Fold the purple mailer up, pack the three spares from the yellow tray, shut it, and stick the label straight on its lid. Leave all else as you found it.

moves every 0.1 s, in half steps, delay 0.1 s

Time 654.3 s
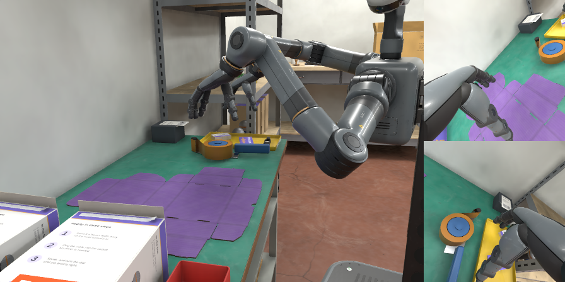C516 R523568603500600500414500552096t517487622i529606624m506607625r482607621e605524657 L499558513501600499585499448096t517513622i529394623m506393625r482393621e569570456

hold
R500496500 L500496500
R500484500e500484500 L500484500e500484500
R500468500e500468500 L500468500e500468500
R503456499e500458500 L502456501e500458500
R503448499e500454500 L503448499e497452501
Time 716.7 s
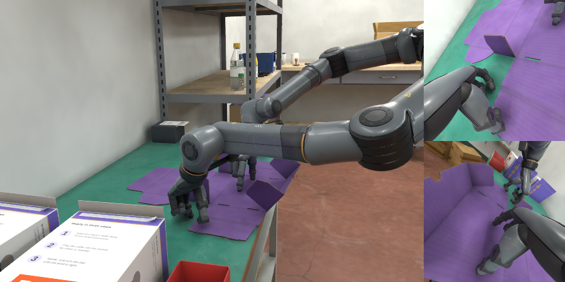C516 R520608518497600496448496414059t520495624i528599625m506544574r487541566e603529583 L485614463512598483559479422024t517481608i526427608m506456575r487460567e568548407

R502518508494498501500t495497499 L522508496i500499502
R503518507496494502500 L523508494499498497500
R506518506496490502500t494497499 L524510489499494497500
R504518508496488502500t494497499 L528510487498490499500
R506518506496488502500t495498499 L532512485497490498500
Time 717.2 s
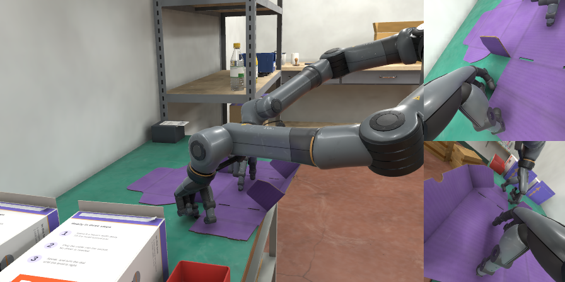C516 R520608518498600495452495413062t518493624i528598625m506544575r487541567e603530583 L490613461512598485562480424025t517481608i527425609m506456575r487460567e572549400

R504518505496488502500 L532512485498490496500
R504516505496488502500t495501500 L529512486498490496500i500502501e519498472
R504516505496490502500 L525512488498492496500i500503501e514496476
R501516506496492502500t495504500 L518512491498496496500
Rt496505501 Li500504500
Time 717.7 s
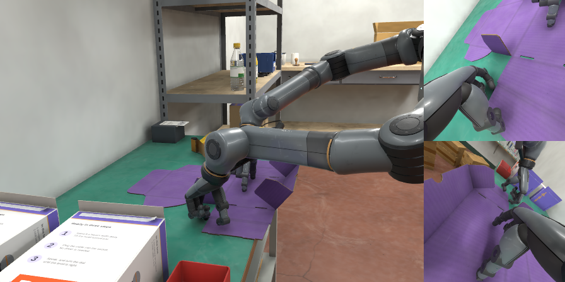C516 R521609517498600495459495409065t517490623i528598625m506544575r487541567e603532583 L496613459514598486569480430026t517482608i527423610m506456575r487460567e576548394

R498514506 Li500505500
Rt496507501
Rt496507501 Li500506499
R498516506497498501500t496508501e501504498 L501506496
R497518508500500500500t496508502 L494490494i500506499
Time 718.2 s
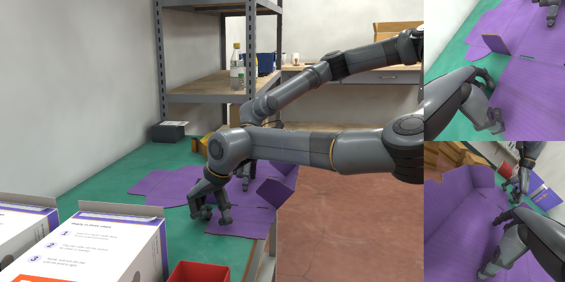C516 R522609518498600496460495408065t516490622i528598625m506544575r487541567e603531582 L497613458514598486569480431025t517482608i527425609m506456575r487460567e576548394

R497518508503500499500t497509502 L491470496498500499500
R497518508503500499500 L493450500
R499520509503500499500t497508502 L492450509501508503500i500498500
R497522508504500498500i500499501 L487464520503522507500i500496500
R497522508506500499500i500497501 L481476528504532508500
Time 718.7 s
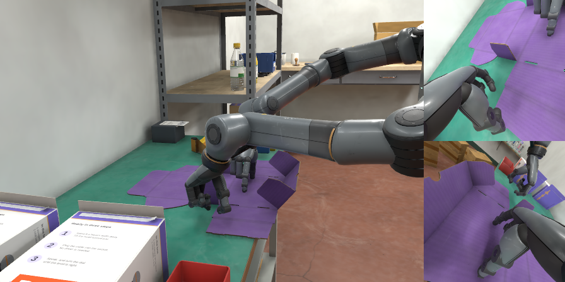C516 R522609519499600499459499409062t516494624i529601624m506544575r487541567e602530582 L496604458513598485568480429022t517482608i526430609m506456575r487460567e575545392

R498522506507500504500 L479476532503534509500
R498522506506500509500i500495501 L479478532505534511500
R498522506507500512500t498503500 L480478530505536511500
R498522506508500510500i499494502 L482480531505536511500
R497524505508500510500t498503500i499493502 L482480534503534509500
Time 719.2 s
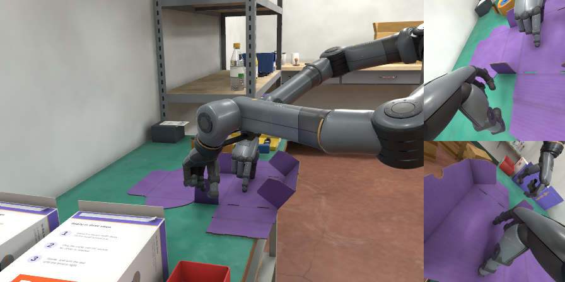C516 R522609519494600502459499409061t516495624i529602624m506544575r487541567e603528584 L491597466500599487544489411024t517481608i526426609m506456575r487460567e571543396

R498524506508500510500t498503500 L485486538503534509500
R498524506508500510500i499493502 L488490540505534511500
R497524508508500510500t499503501i499492502 L491496542505534511500
R497524508509502508500e501496503 L496500543505534511500
R497524508509502508500t500503501i499492501 L496502543503534509500
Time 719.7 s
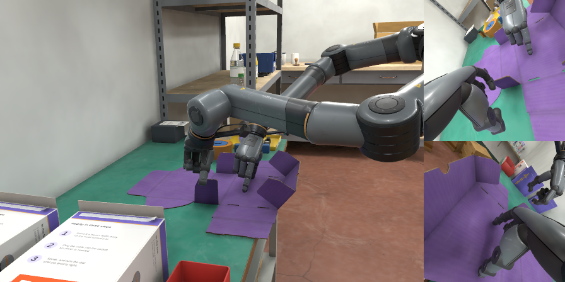C516 R522609518483598505460497408062t515494623i528600625m506544575r487541567e605527586 L489592476486599494514496401024t517482608i526426609m506456575r487460567e567542403

R497526508509502508500 L497504544503534509500
R497526508509502508500t501502500 L497504544505534511500
R499526509509502508500i499492501 L498504542505534511500
R499526509509502508500i499492501 L498520532503526507500
R499526509509502508500t502504501 L496550517501514503500
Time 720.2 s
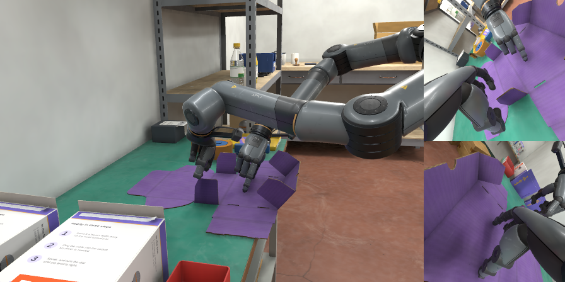C516 R522609518473596507460496408062t515493623i528600625m506544575r487541567e607528588 L489592488476597504481500402024t517482608i526426609m506456575r487460567e564543411

R499526509510502507500i499491502 L495560504e503512514
R499528509510502507500t503504501 L494544501
R496528509508502506500 L494522501
R496528509t503504501
hold
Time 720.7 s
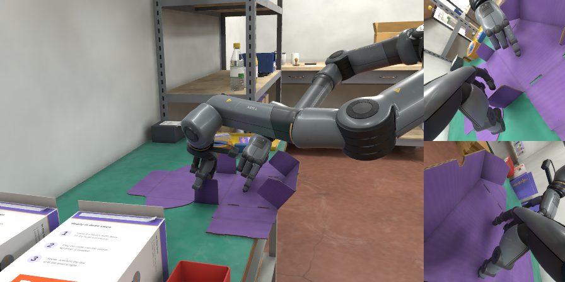C516 R522608518464593510461494408062t515493623i528600625m506544575r487541567e610533590 L489601490475597506475500403024t517482608i526426609m506456575r487460567e564546415

R495528511507502497500t504504502i499490502
Rt504505502
hold
Lt500495500i500505500
hold
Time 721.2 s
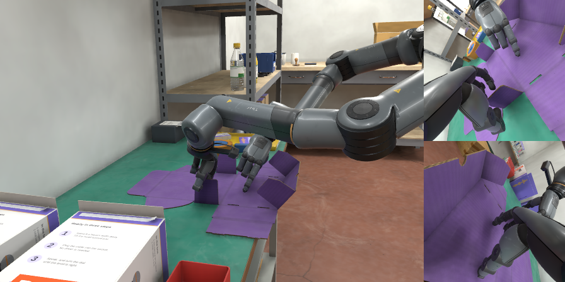C516 R522608518463592510461494408062t516493624i528599625m506544575r487541567e610533590 L489601490475597506475500403024t517482608i526426609m506456575r487460567e564546415

Rt504504501
Li500505500
Ri499490502 Lt500499500i500505500
Lt500498500
Ri499489502 Lt500497500i500505500
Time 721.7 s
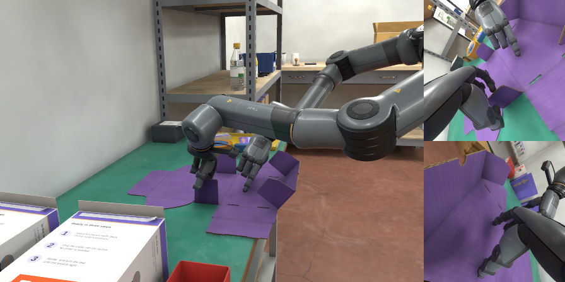C516 R522608518463592510462495408062t516493624i528599625m506544575r487541567e610533590 L489601490475597506475500403015t518476608i526434609m506456575r487460567e564546415

Rt504505501 Lt500496500i500505500
Lt500496500
Lt500496500i500505500
Rt505505501 Lt500497500i500505500
Lt500497499i500505500
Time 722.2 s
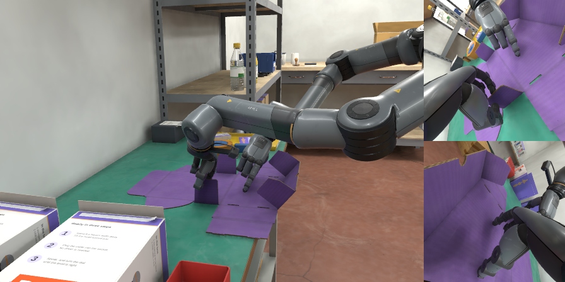C516 R522608518463592510462495408062t516493623i528599625m506544575r487541567e610533590 L489601490475597506475500403007t518471608i525440609m506456575r487460567e564546415

Lt500497500i500505500
Rt505506502 Lt500497500i500505500
Lt500496500i500505500
Ri499488502 Lt500495500
Lt500495500
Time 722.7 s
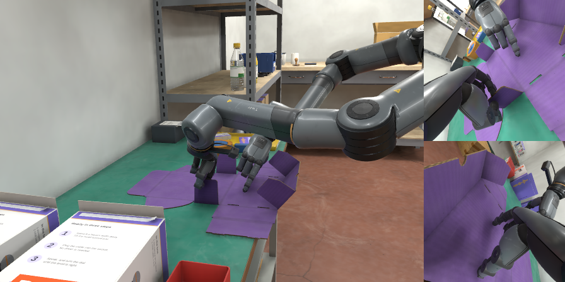C516 R522608518463592510462495408062t517493623i528599625m506544575r487541567e610532590 L489601490475597506475500403000t518467608i524448609m506456575r487460567e564546415

Ri499488501 Lt500497498i500503498
Lt501491495i499509494m500500497r500500497
Rt505506501 Lt502485491i499515488
Ri499488502 Lt503484491i499516488m500500497r500500497
Lt503483490i499517487m500500497r500500497
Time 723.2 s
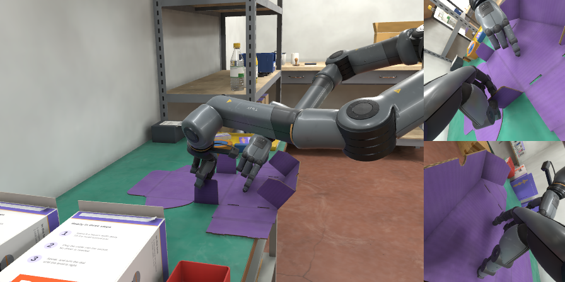C516 R522608518463592510462495408062t517493623i528599624m506544575r487541567e610532590 L489601490475597506475500403000t517464607i524449609m506456573r487460565e564546415

Rt505507502 Lt503483491m500500497r500500497
Lm500500497r500500497
Rt505507502i498487503 Lm500500497r500500497
hold
L502500497501500503500i499518487m500500497r500499497
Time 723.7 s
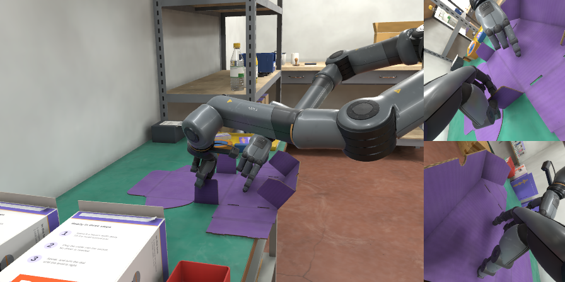C516 R522608518463592510462495408062t517493624i528600625m506544575r487541567e610532590 L489601490475597506476500403000t517464607i524449609m506456568r487460560e564546415

Ri498486502 L516494494502500508500
L528492490503502514500m500500497
L537494488502502516500i499518486m500499498r500499499
Rt505507502 L542500487502502516500
Rt505508502 L545506487503502517500
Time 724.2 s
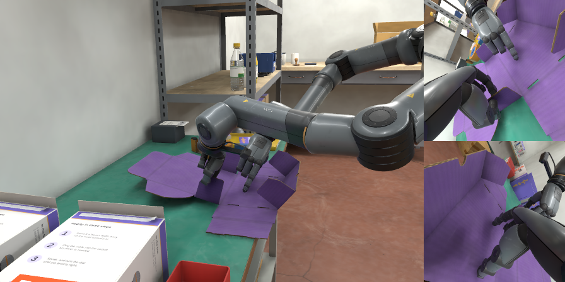C516 R522608518463592510462495408062t517493624i528599625m506544575r487541567e610532590 L494598489465593509476500403000t517463607i524449610m506456564r487458557e569548405

L546512485503502517500
L546520485502502516500
L545526487502502516500i499518484r500499499
Ri499487501 L541532489502502516500
L537538488503502514500
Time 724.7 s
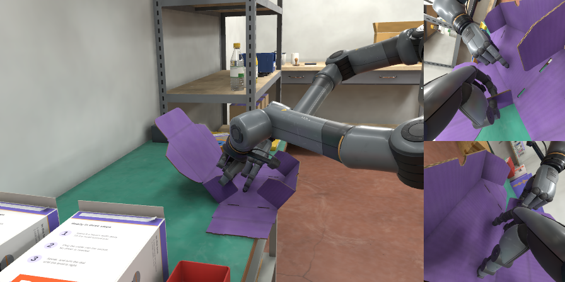C516 R522608518463592510462495408062t517493624i528599625m506544575r487541567e610532590 L505598486450586513476500403000t517463607i524449610m506455564r486458557e580551391

L534544489503502514500
L523540494501502510500
Ri499486502 L509532497t504485493
Rt505507501 L501524503497500501500
R497528512
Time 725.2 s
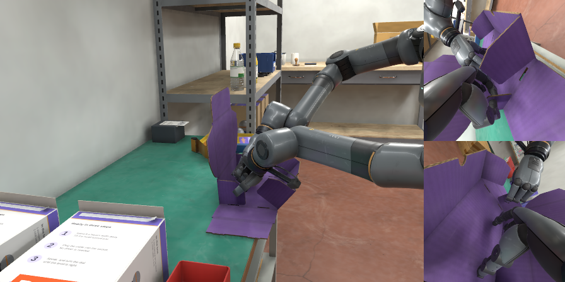C516 R522608518463592510462495408062t517493624i528599625m506544575r487541567e610533590 L512604483440579516476501403000t517463606i524449610m506455564r486457556e588554386

hold
Ri499486503
hold
R497512512
R497484512 L494516501496500499500
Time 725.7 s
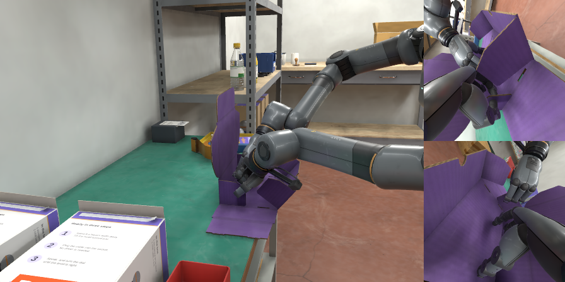C516 R522608518463592510461495408062t517494623i528599625m506544575r487541567e610533590 L512605484440578515476501403000t517464606i524449609m506455564r486457556e589555386

R494456508498510499500 L494514498494498501500
R492434504492520502500t498498500i500501500e517490518 L496514499
R503434502489528502500t496495499i501510498e527504520 L497512501494498501500
R513438499485532504500t496494499i501512498e536518522 L497512501494496501500
R524446499483532503500e543530522 L497512501494496501500
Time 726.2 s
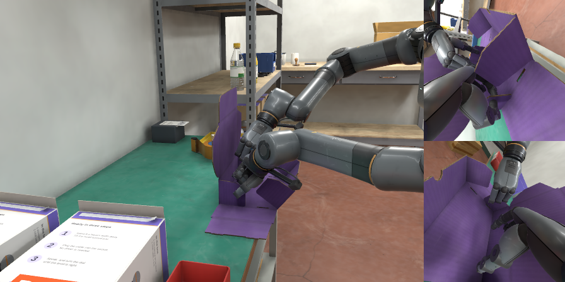C516 R522596520465593511449491414053t519497624i527590627m506544575r487541567e614531594 L512605484438578513477498403000t517464606i524450609m506455564r486457556e589556386

R534456499483532503500e547536519 L496512499494498501500
R541464496483532503500t499500500e546540514 L496512499494498501500
R543468493483532503500e544538510 L496512499496496502500
R545474489483532503500e540540505 L497512498496496502500
R544482484485532504500 L497512498494498501500
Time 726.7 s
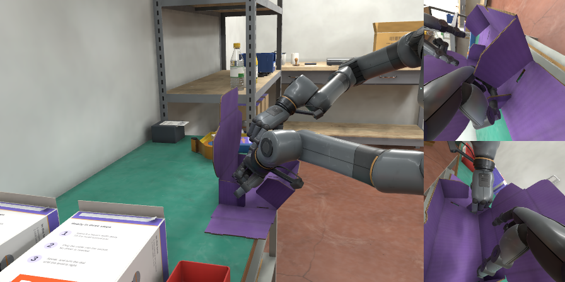C516 R532584519464593507427477436061t517493624i528598625m506544575r487541567e626540599 L512605484436577509480496402000t517464607i524450609m506455564r486457556e591558387

R543492478485532504500 L497512498494498501500
R542500473483530503500 L496512499494496501500
R540506472483530503500 L497512498494496501500
R540510472483532503500 L497512498493496503500
R534520474483532503500
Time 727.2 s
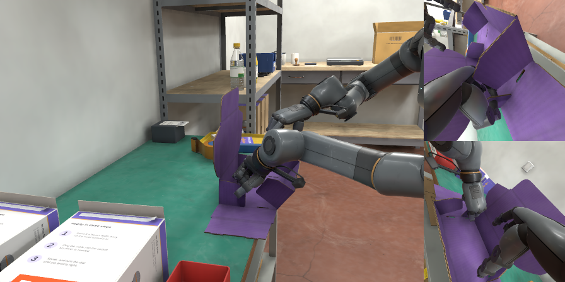C516 R544581513462593503413466464061t517494624i528598625m506544575r487541567e634554595 L512605484435576506483493402000t517464607i524450609m506455564r486457556e591560388

R527534477485532504500 L497514498494496501500
R514548486485530504500e524550461 L497514498494496501500
R503558495485528504500e523540465 L497514498494496501500
R493564500489520502500e519530472 L497514498494496501500
R487566498496510499500e511520481 L497514498494496501500
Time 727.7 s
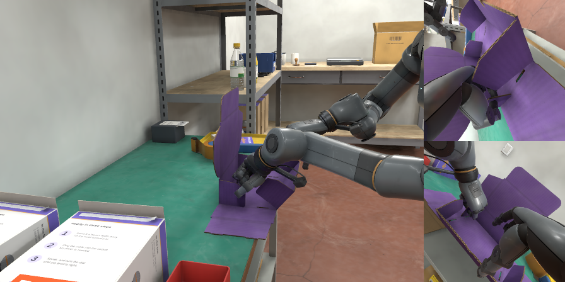C516 R550590509459591501409459497061t517494624i528598625m506544575r487541567e641568585 L512605484433574502486490402000t517465607i524450608m506455564r486457556e592561389

R472532503
R453482509500500500500
R445460514 L498514496497500501500
R450470514
R462486511
